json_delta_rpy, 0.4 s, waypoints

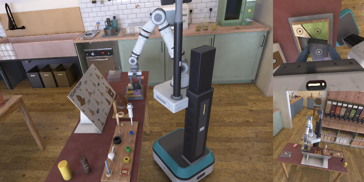R 293 284 88, 0 0 -100, -53 -85 0, 59. Base. Camera -957 899 850, 77 -38 -51, -49 -87 -9

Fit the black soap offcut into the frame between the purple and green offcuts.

{"arm": {"position": {"x": 0.3, "y": 0.2, "z": -9.9}, "grip": 0.49}}
